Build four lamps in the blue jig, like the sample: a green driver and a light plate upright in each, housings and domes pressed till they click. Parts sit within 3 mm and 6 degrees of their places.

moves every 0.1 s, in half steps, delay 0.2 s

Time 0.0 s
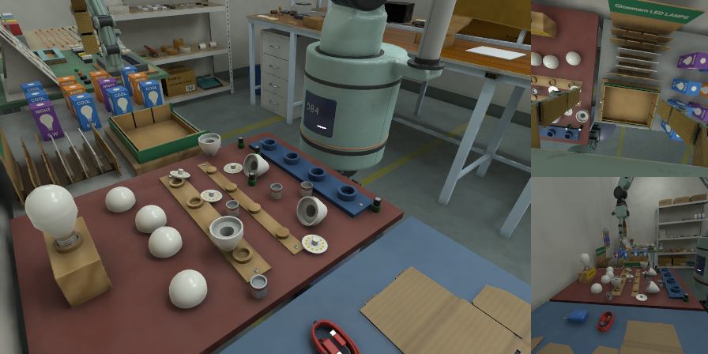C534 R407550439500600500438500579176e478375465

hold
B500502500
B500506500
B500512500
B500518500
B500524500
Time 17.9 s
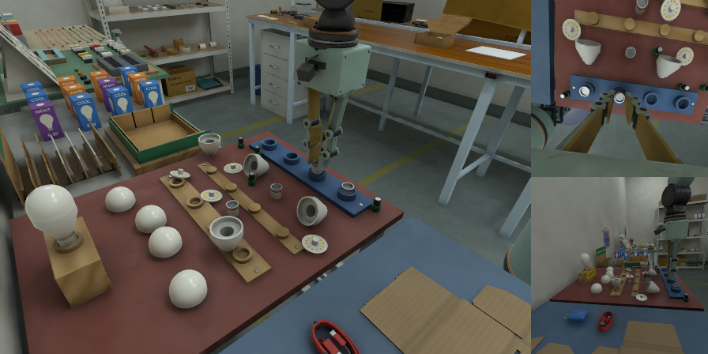C534 R530593406500600500438500579024e582403387

R500512500500500500510
hold
hold
hold
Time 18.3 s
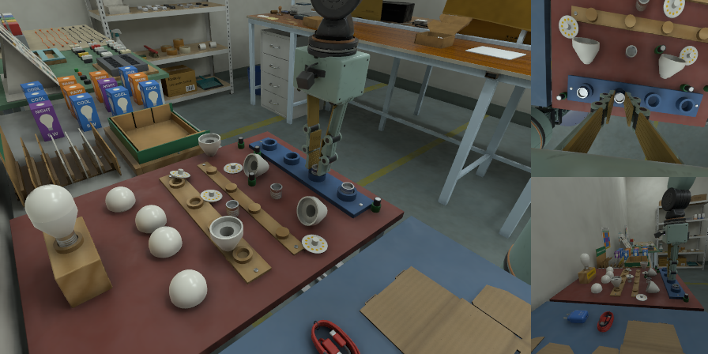C534 R530596406500600500438500579034e579405388

hold
hold
R499484497
R489472494500498500509
R465472478
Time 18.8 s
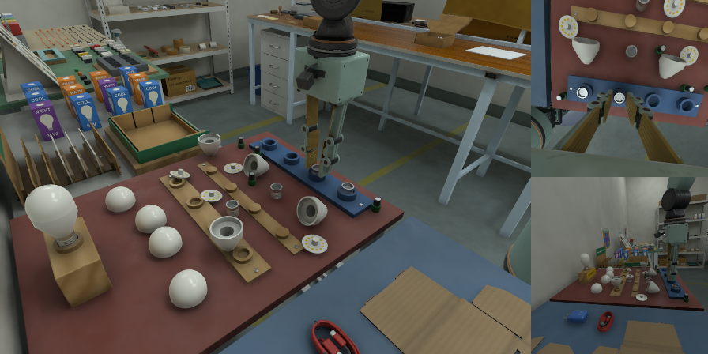C534 R530596406500600500438500579035e579405388

R439486462500500500500
R422498452
R418504450
R425514455
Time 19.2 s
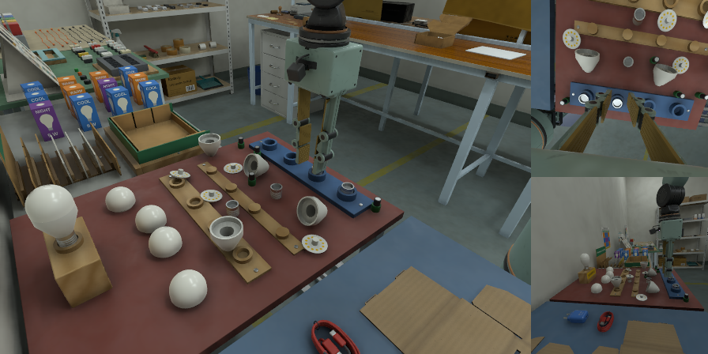C534 R524591401500600500438500578044e579403384

R439516462
R463518478
R483518489
R496512499
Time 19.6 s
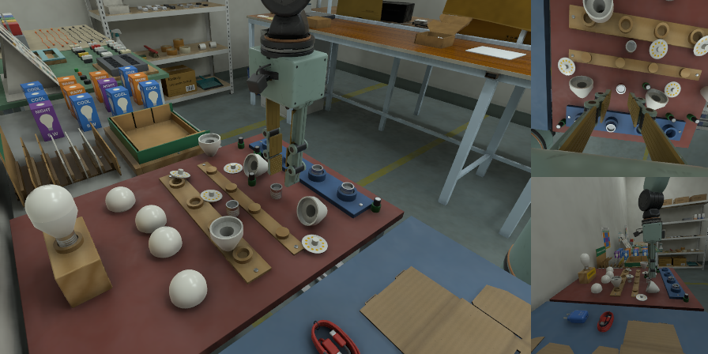C534 R508594392501600501438500578044e569410377

hold
hold
hold
R500512500
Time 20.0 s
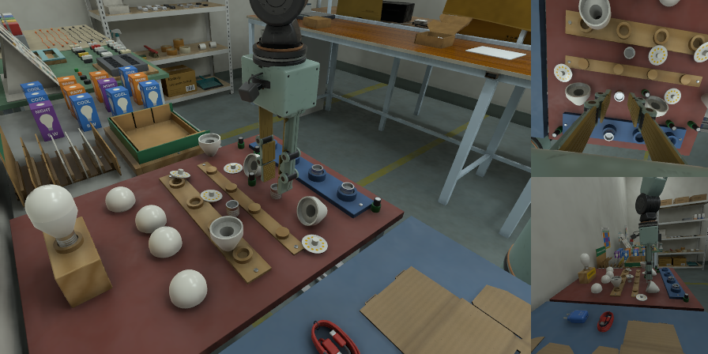C534 R506596391500600500438500579044e568411377

R500522500500500500478
R498522499
R500510500
hold
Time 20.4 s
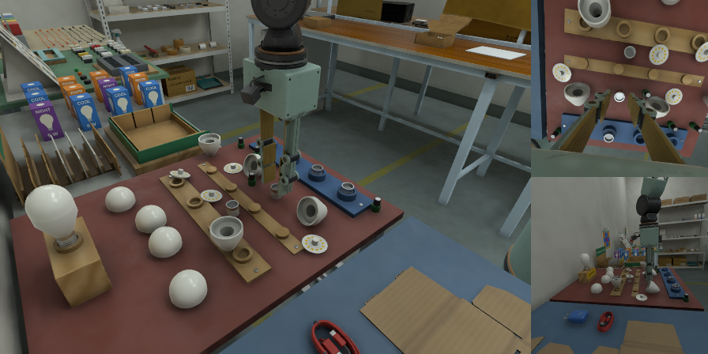C534 R506599391500600500438500579043e565413378

hold
hold
R501486503
R503472510500500500495
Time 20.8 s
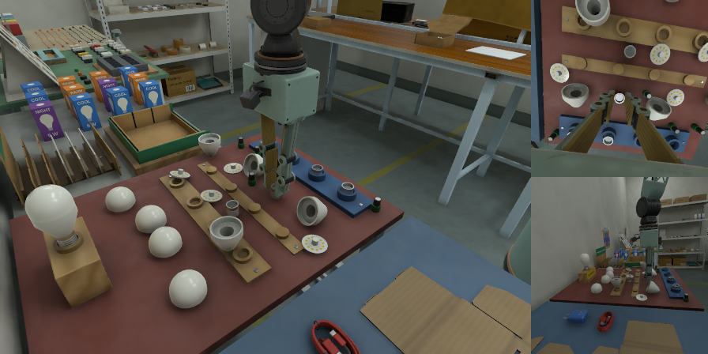C534 R506599391500600500438500579025e565413378

R510462531
R516464553
R522470572
R525478582
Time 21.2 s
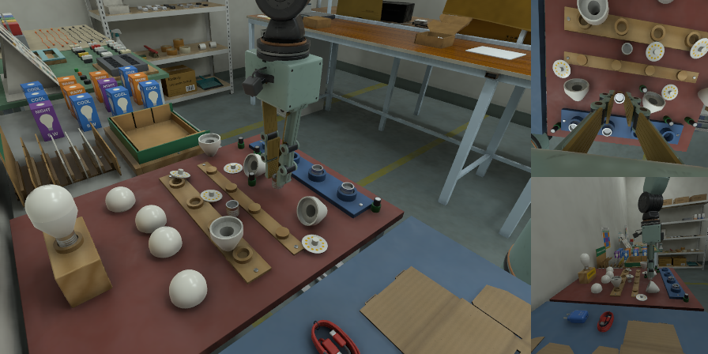C534 R508593397499600500438499578025e571409381

R527486587
R526490585
R523496575
R520504561
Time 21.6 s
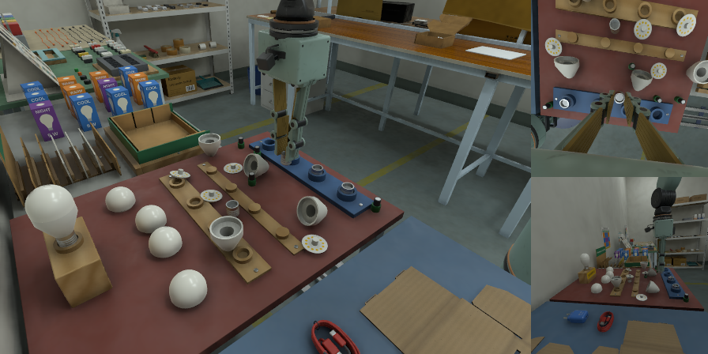C534 R514589414499600499438500578025e577407391

R511512538
R504514517
R501512503
hold
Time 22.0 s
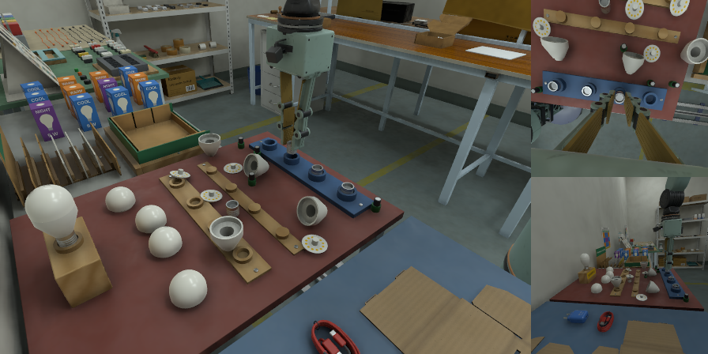C534 R517590423500600499438500579025e578408397

R500500500
hold
hold
hold
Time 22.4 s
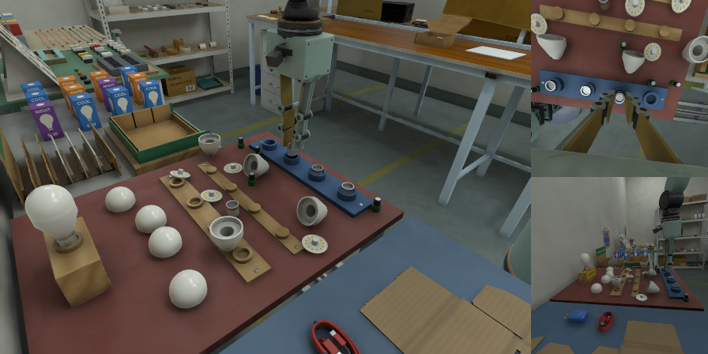C534 R517591423500600500438500578025e577408396

R500508500
R500514500
R500520500
R500520500
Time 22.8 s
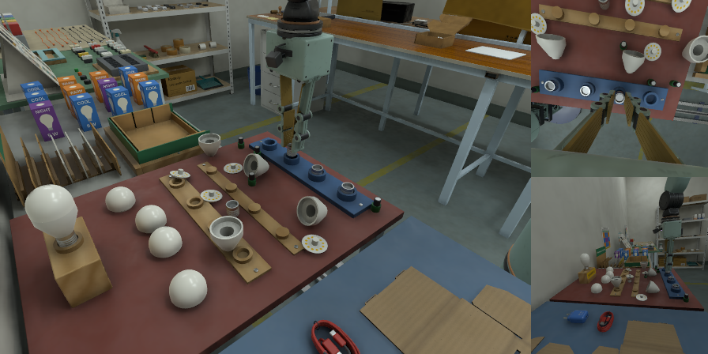C534 R517592423500600500438500578025e576409397

R500518500
R500512500500500500510
R500504500499500502509
hold
